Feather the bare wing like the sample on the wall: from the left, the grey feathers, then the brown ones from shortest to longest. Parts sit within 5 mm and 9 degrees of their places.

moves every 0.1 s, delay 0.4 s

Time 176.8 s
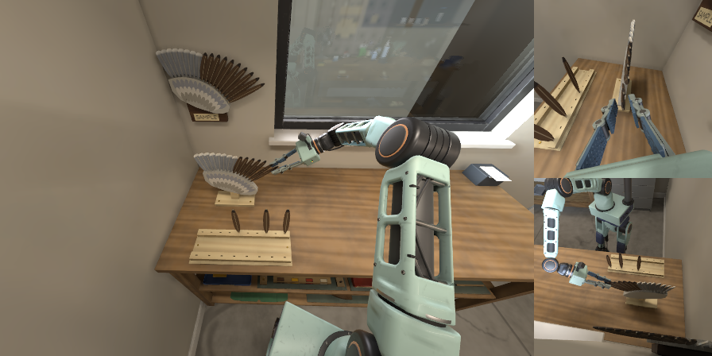C545 R506631392418557500479469593030e562550314 E524545

R507496501
R515491500e502497497
R522487491e505489491
R522486480
R515490466499502496500
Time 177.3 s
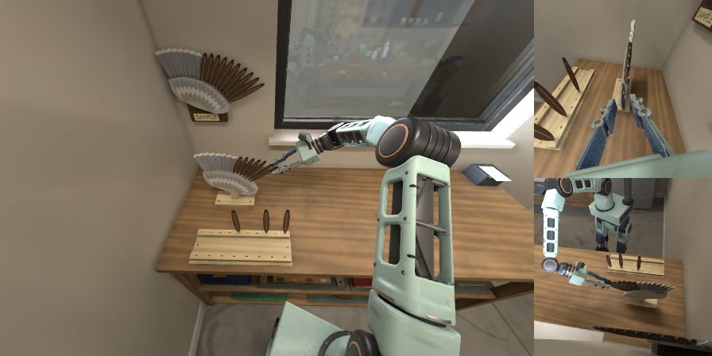C545 R506630392418557500479469593030e562550314 E524545

R505496458498503492500
R500498459497504488500
R500499466496506485500
R500499472495506484500
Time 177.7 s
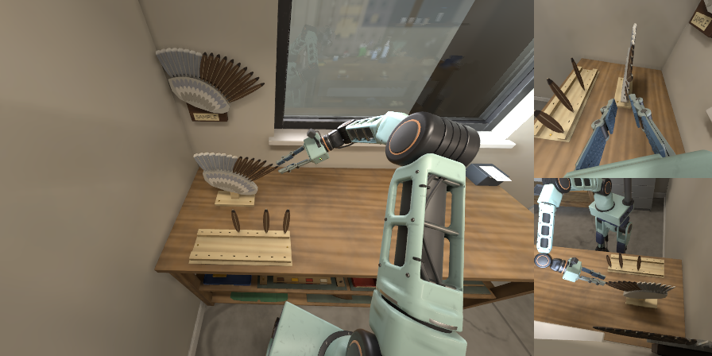C545 R514625388418557500479469593030e565545310 E524545

R501498475495506484500
R501498477495506484500
R501498477495506484500
R501498477495506483500
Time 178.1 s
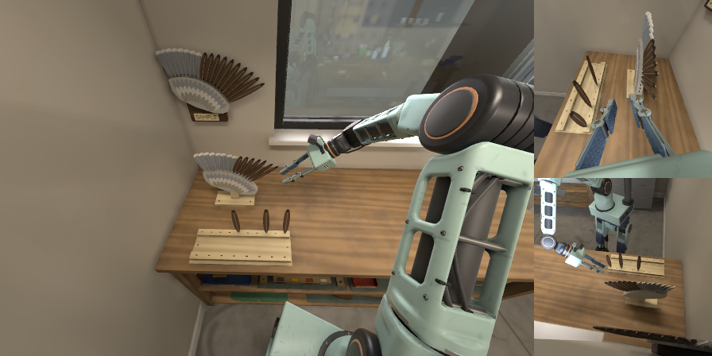C545 R515624372428569504482475595030e560527296 E524545

R501498477496507483500
R501498478496507484500
R501498477495506484500
R501501478495506484500
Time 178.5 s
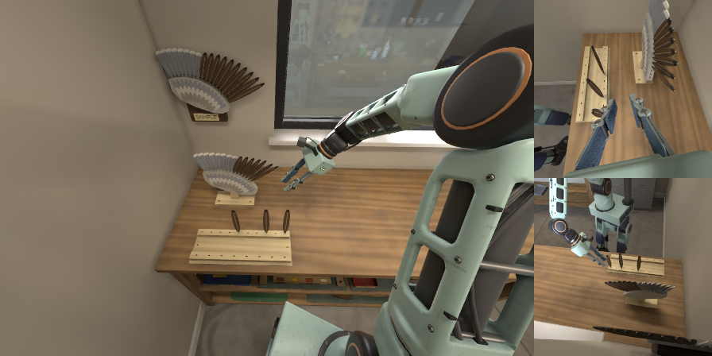C545 R516623361447584505487486598030e549516284 E524545

R500505478496507485500
R501514480496506486500
R501524484497505488500
R500531491498503493500
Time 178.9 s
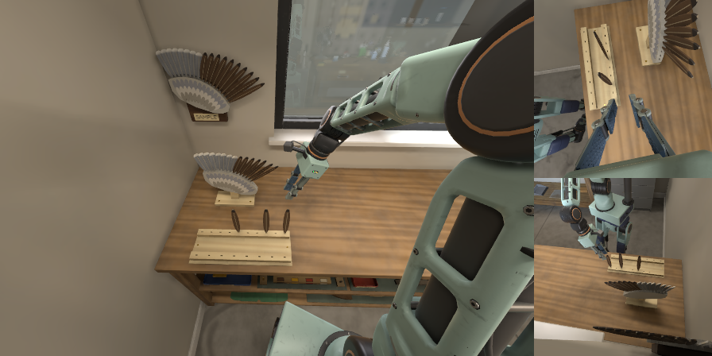C545 R516623351469595503495495600030e540510274 E524545

R500531497
R500526499
R500518500
R500509500
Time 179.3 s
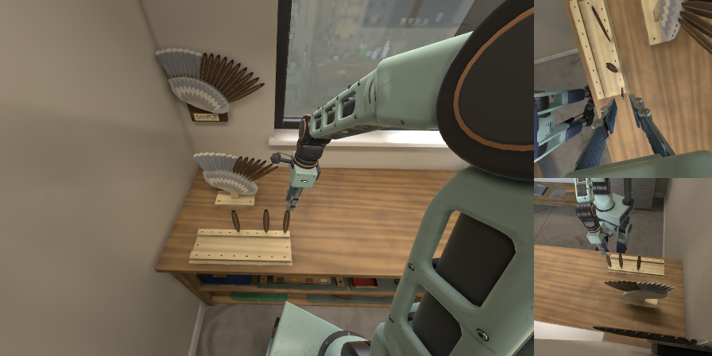C545 R517629342490599500504501600030e535509271 E524545

R500503500
hold
hold
R500500500500500500470
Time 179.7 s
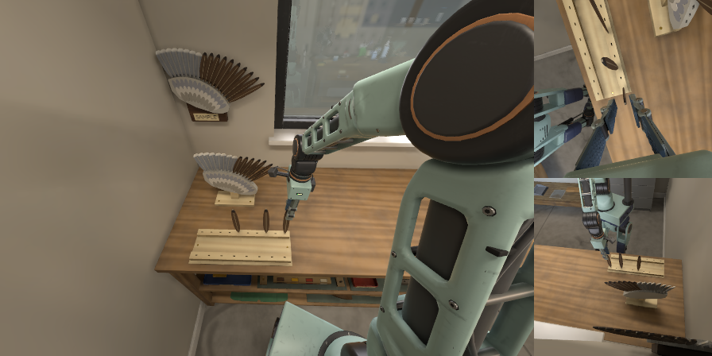C545 R516640341492600499504501600030e534512277 E524545

hold
hold
hold
hold
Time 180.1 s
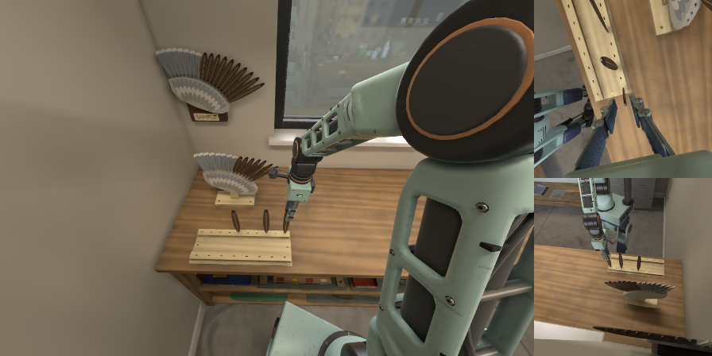C545 R516641342492600499504501600030e534512278 E524545

hold
hold
hold
R500495500
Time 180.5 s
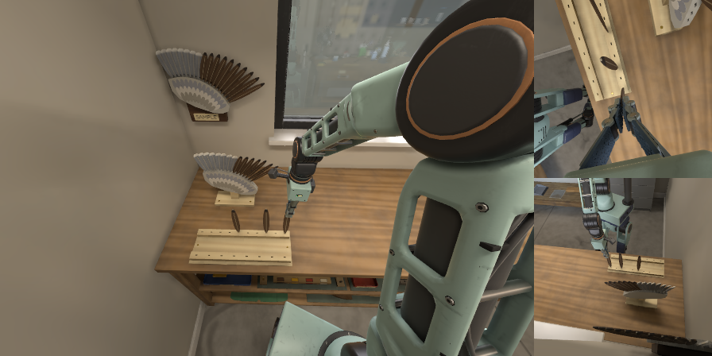C545 R516641341492600499504501600002e534512278 E524545

R500487500
R500477505
R501470513
R502467524500499501500
R503469533501498504500
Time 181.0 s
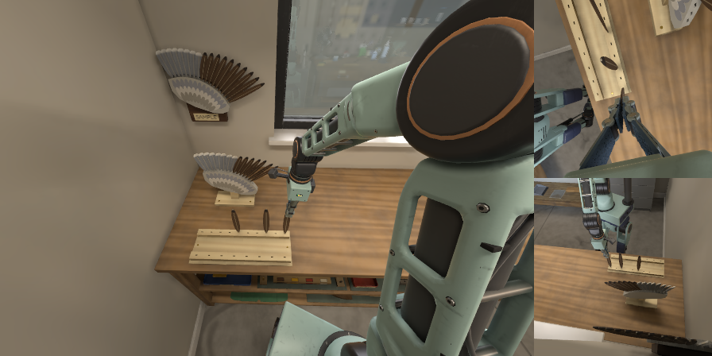C545 R516640341492600499504501600002e534512277 E524545

R504478535502497508500e506505514
R505490531503495513500e511507516
R505499526504494516500
R505503521505494516500
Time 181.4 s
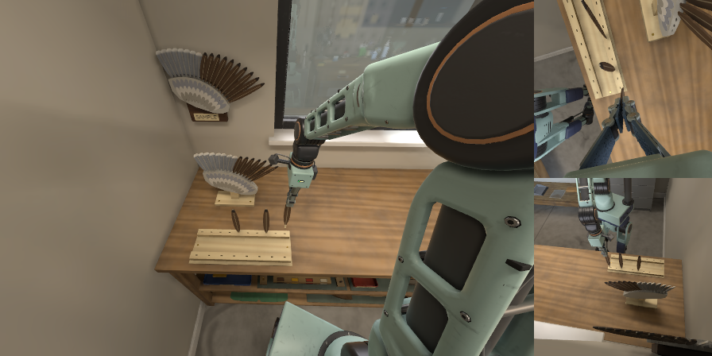C545 R517628347491600499504501600002e535510275 E524545

R506505518505494516500
R505506517504494517500
R505507518504494517500
R506507517504494516500
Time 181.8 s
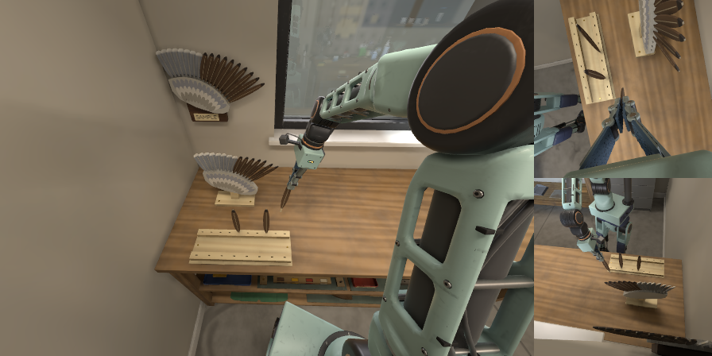C545 R519622360474597502497498600002e539514282 E524545

R506506517505494516500
R505506517505494516500
R505506517504494516500
R504506517504494516500
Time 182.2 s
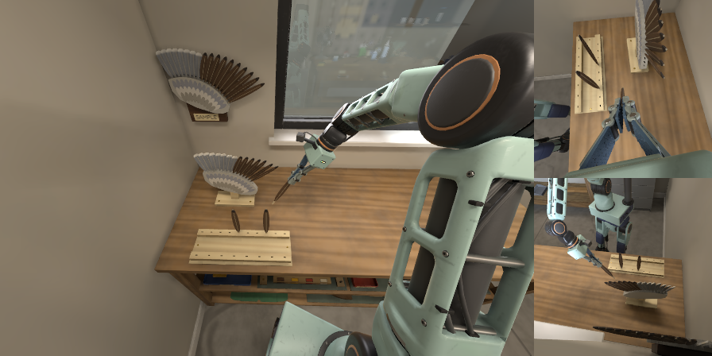C545 R521624367454589504490490599002e550520290 E524545

R503505518504495516500
R502505520504495515500
R499503522504495513500
R491500526503496510500
